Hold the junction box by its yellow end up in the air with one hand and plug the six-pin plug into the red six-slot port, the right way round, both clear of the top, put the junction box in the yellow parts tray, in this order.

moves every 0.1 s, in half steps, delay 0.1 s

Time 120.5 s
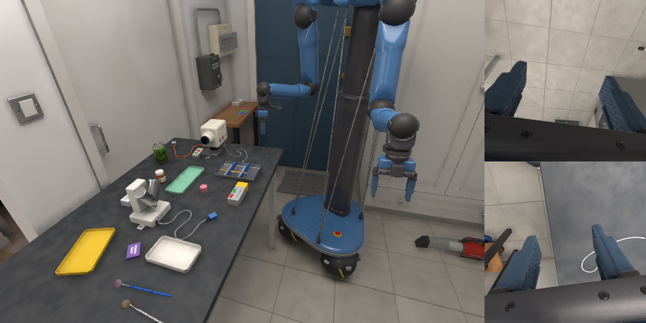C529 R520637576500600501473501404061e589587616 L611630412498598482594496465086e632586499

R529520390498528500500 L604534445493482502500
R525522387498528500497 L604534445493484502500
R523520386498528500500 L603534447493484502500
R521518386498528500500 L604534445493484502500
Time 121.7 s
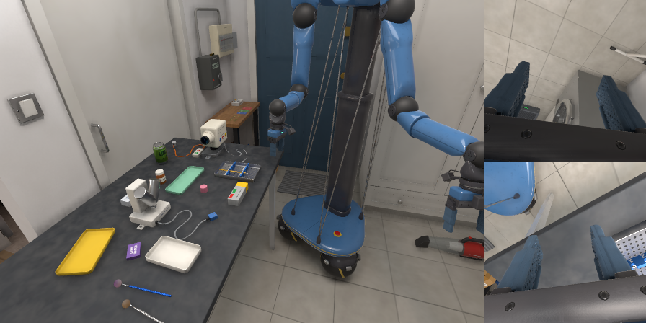C529 R531645530500600500437500422058e569589600 L655645390497596474599500489080e645580484

hold
hold
hold
B499498500
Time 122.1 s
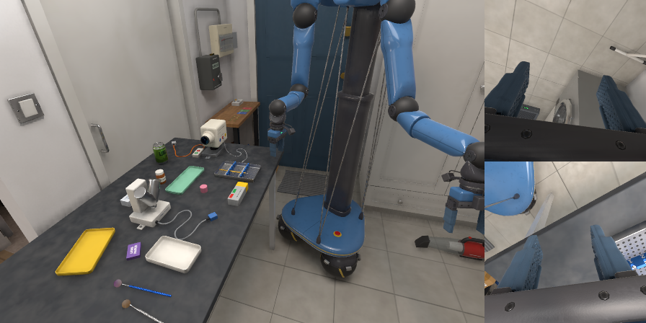C529 R531646530500600500437500422058e569589600 L655645390497597474599500489080e645580484

B498494499
B496488499
B494482498
B492476498
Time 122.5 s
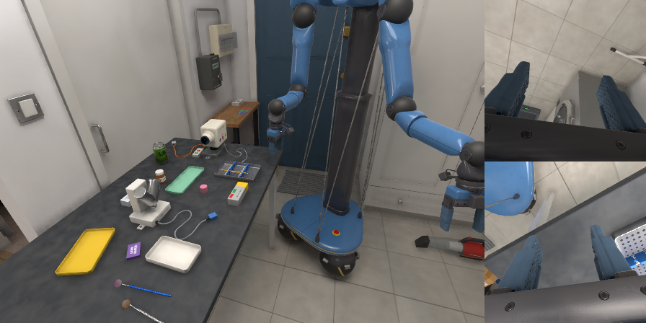C529 R530646533500600500437500422058e568589603 L653646393497597474599500489080e644580487

B491471497
B489465497
B488461496
B486457496
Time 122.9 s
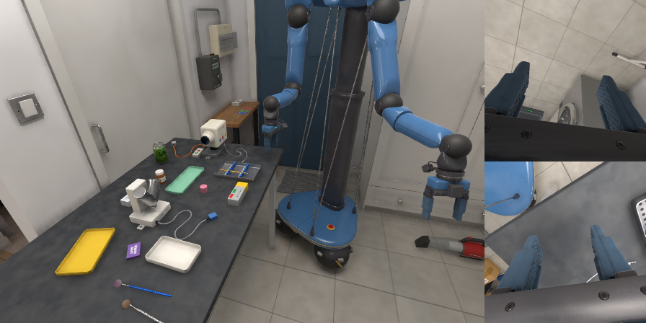C529 R524646548500600500436500423058e564589616 L647645407497597474599500488080e638580499

B485454496
B484450495
B483447495
B482446495
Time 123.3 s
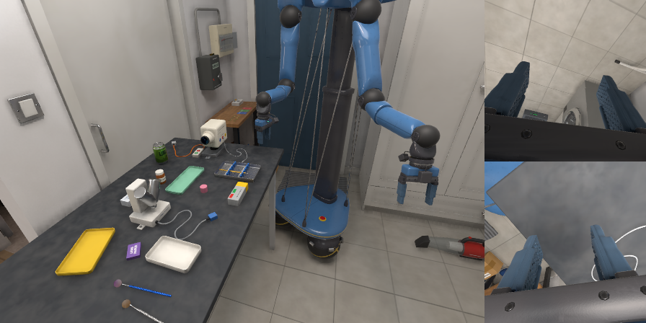C529 R517645571500600500435500424058e557589637 L637645427496597474599500486080e630580519

B482445495
B482444494
B482444495
B482445495
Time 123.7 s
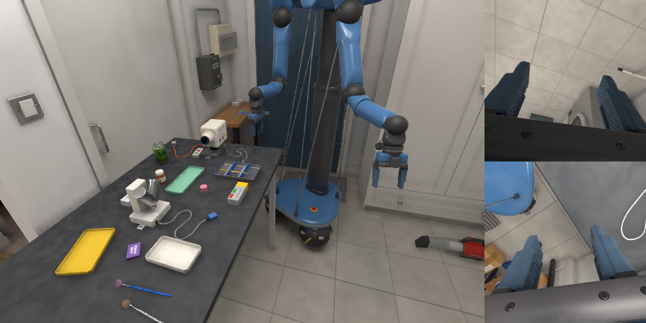C529 R508646597500600500434500425058e550589662 L625645452496597474599500485080e620580543

B483447495
B483448495
B484451495
B485454495
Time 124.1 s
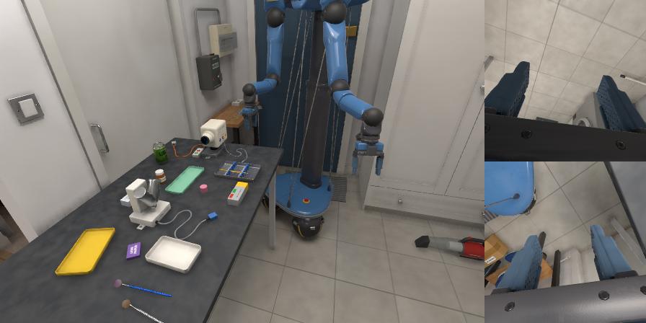C529 R500646622500600500433500426058e543589687 L615645475496596474599500483080e612580567

B487458496
B488463497
B489468497
B491473497
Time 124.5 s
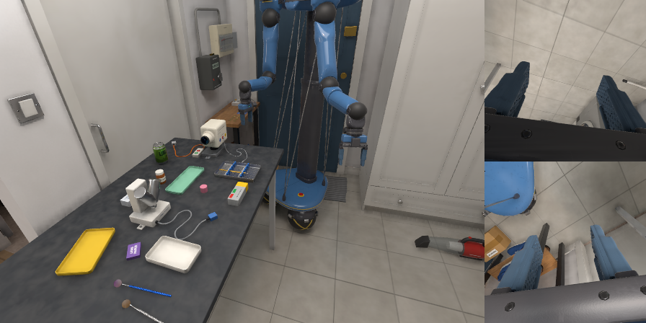C529 R494646642500600500432500427058e537589707 L608645493495596474598500482080e605580586

B493478498
B495484498
B497490499
B499495500
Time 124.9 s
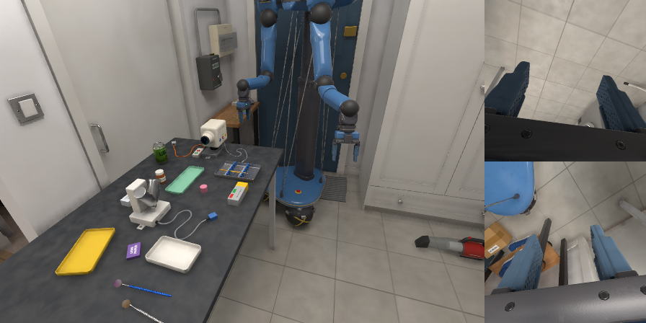C529 R491645651500600500431500427058e535589717 L604645502495596474598500481080e601580596

B504498499
B512497497
B521494496
B527491494
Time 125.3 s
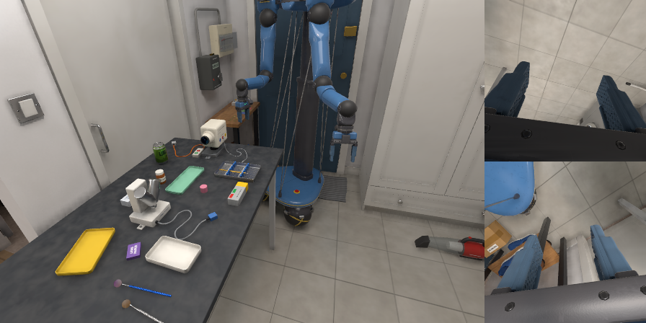C529 R487645650499600500431500428058e530589717 L599645501494596474598501481080e595580595

B530491493
B529491494
B525492495
B518495496
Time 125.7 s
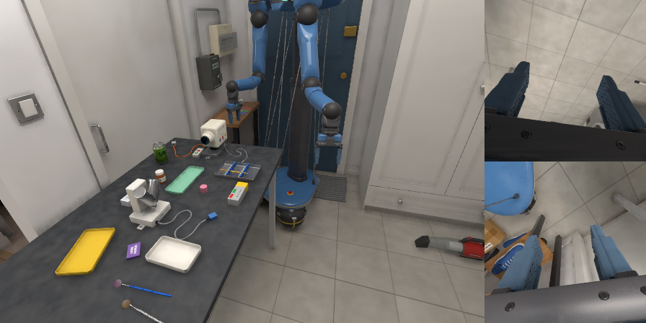C529 R473646649500600500430500429058e520589715 L582645497495597474598500479080e584580592

B509498498
R508496501
hold
B501500499
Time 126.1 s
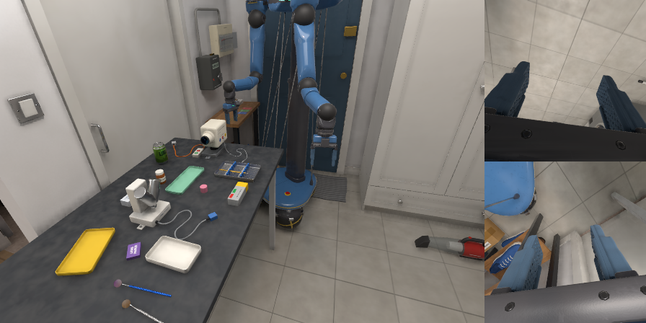C529 R470646648500600500429500429058e515589714 L579645496494597475598500478080e578580591

B503499499
B505499499
B505498499
B506498499
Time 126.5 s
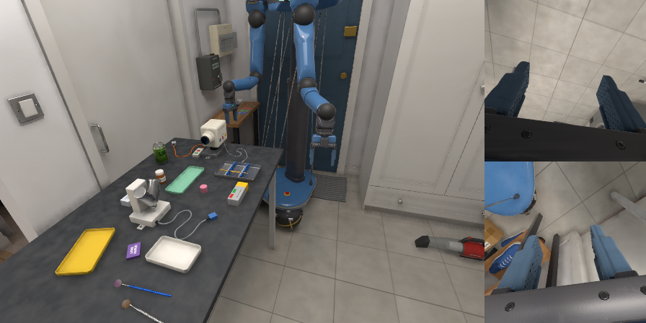C529 R468646648500600500429500430058e514589714 L576645496494597474598500478080e576580590

B506498499
B506499499
B507498498
B508498498
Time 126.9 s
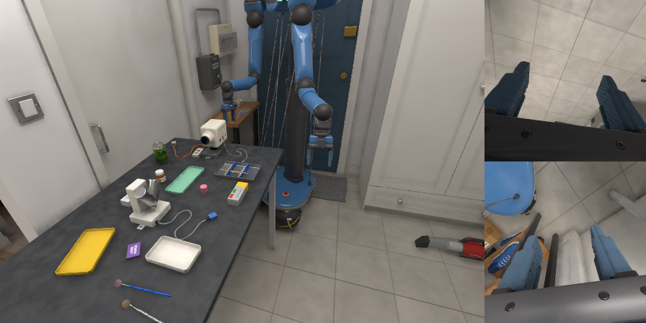C529 R466645648500600500429500430058e512589714 L574645495494596474597500478080e574580590

B509497498
B509497498
B509497498
B509497498
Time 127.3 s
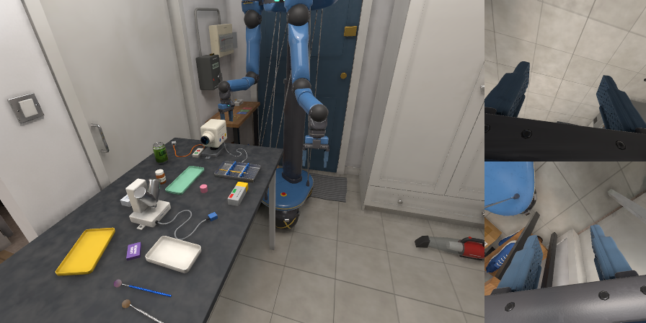C529 R462646647500600500428500430058e508589713 L568645494494597475597500477080e570580589

B510497498
B510497498
B510497498
B510497498
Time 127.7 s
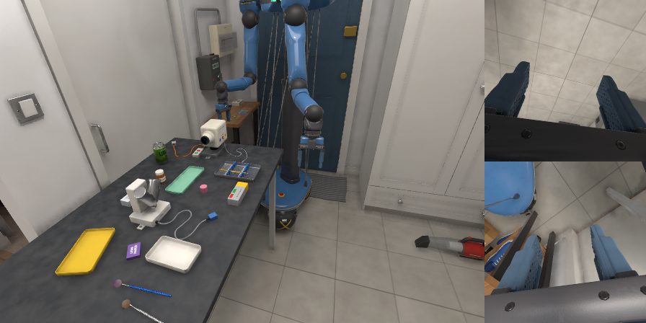C529 R457645647500600500428500431058e504589712 L563645493494596475597500476080e565580588

B511497498
B510497498
B510497498
B509498498
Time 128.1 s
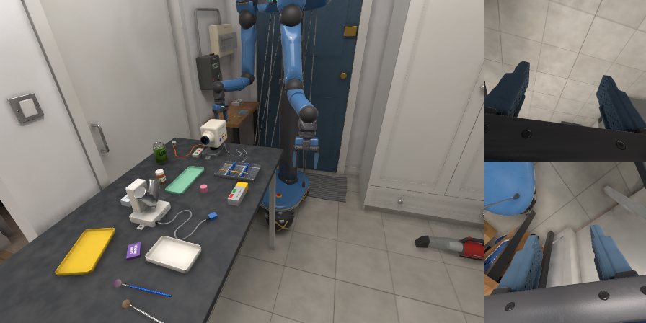C529 R452646646500600500427500431058e500589711 L557645492494597475597500476080e559580586

B509498498
B508497498
B508497498
B508498498
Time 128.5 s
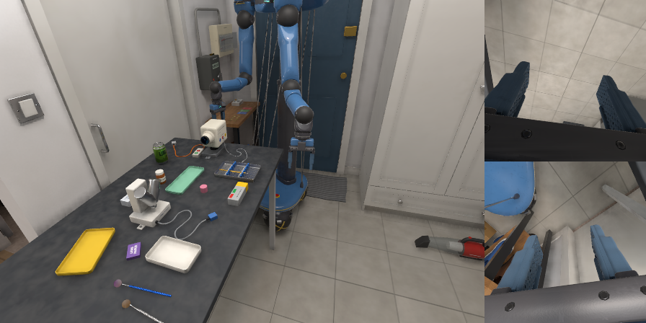C529 R448646646500600500427500432058e496589711 L552645491493597475597500475080e555580585

B507498498
B506498499
B506499499
B505499499
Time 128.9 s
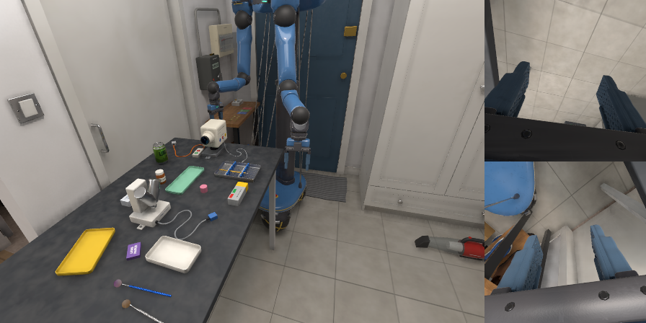C529 R445646646500600500427500432058e493589710 L548645490493597475597500475080e551580584

B504499499
B503499499
hold
B501499500
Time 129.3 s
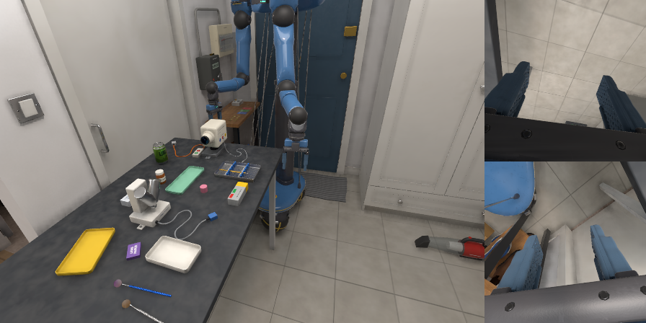C529 R443646646500600500426500432058e491589710 L545645489493597475597500474080e549580584

hold
hold
hold
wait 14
R498498502500502500500 L494498501
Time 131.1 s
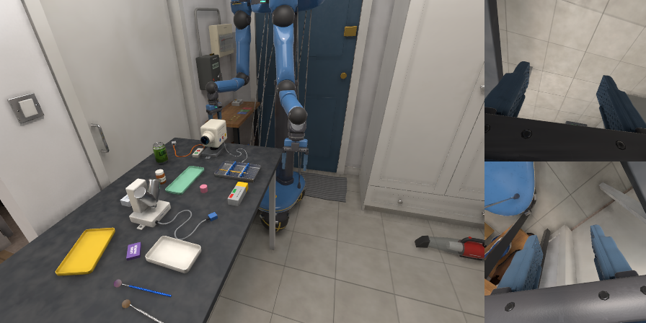C529 R443646646500600500426500432058e491589710 L545645489493597475597500475080e549580584

R485494511500508500500 L467494511500504500500
R470490523500514500500 L434488524498508502500
R459488532500520500500 L407482534498510502500
R450486538500526500500 L390480538498512502500
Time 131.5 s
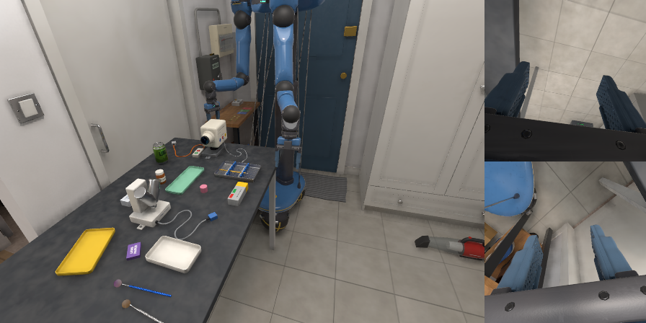C529 R437644650500600500420500440058e490589710 L532643494491596474595500470080e545582589

R448484539500526500500 L386480540498514502500
R448482537500526500500 L386482540498514502500
R448482537500526500500 L386482538498512502500
R448484537500526502500 L386480538498512504500
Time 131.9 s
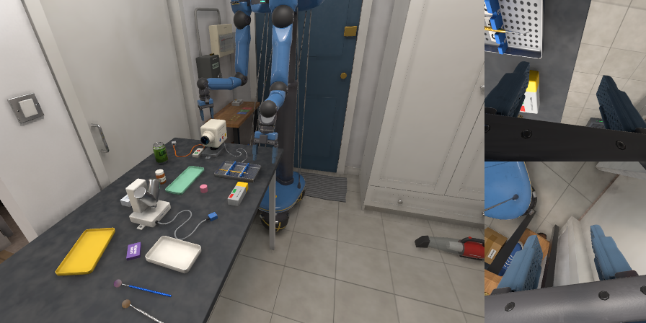C529 R427640657500600499411500455058e488588710 L510639502489596473592500461080e540584593

R450484538502526502500 L384480539498514504500
R450484540502526500500 L384480539498514502500
R448484539500526500500 L386480538498514502500
R448484537500526500500 L386480538498514504500
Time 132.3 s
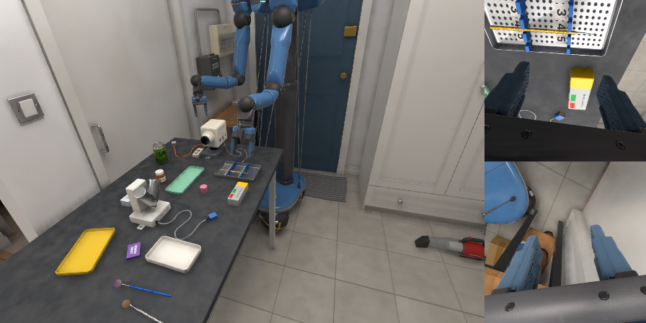C529 R416637666500600500403500474058e484588709 L484634510485595473588501452080e534584595

R448484537502526500500 L386480540498514504500
R448482537502526500500 L386478540498512502500
R448482537500526500500 L386480540498512502500
R448484537500526500500 L386480538498514504500
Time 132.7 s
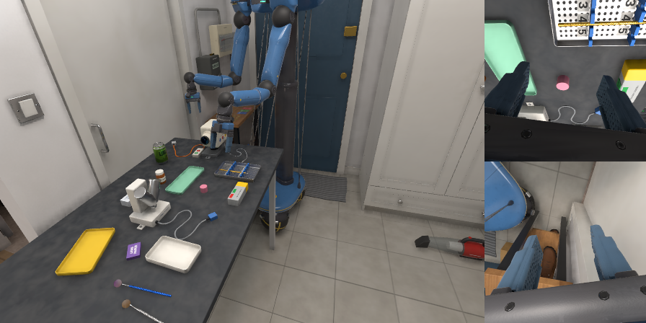C529 R404633674500600500400500494058e477587708 L459630519481594472583501444080e525581595

R448484539500526502500 L386480538496514504500
R450482538500526502500 L388480538496512502500
R457484534500522500500 L400480535498512502500
R465488527502518500500 L421484527498510502500
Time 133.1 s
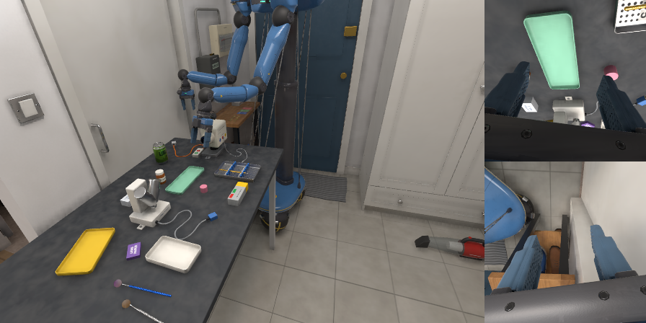C529 R392629683500600499401500516058e467584708 L431626528476593472576500435080e509574592

R481494514502510500500 L456492516
L487496505
hold
hold
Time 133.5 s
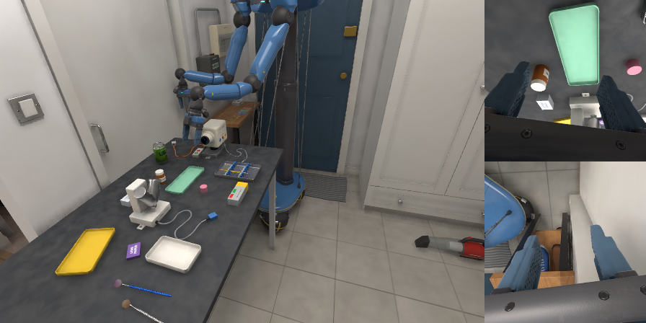C529 R389629685500600500402500520058e465583708 L425625530476593472575500434080e505572592

hold
hold
B501500504
B504502516
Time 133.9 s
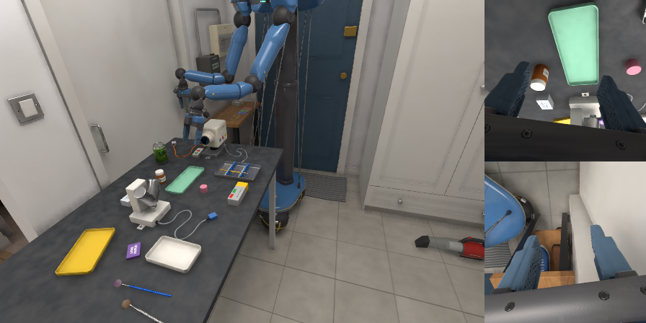C529 R389629685500600500402500520058e465583708 L426625530475593472575500434080e505572592

B508505531
B511507546
B514508557
B515509564
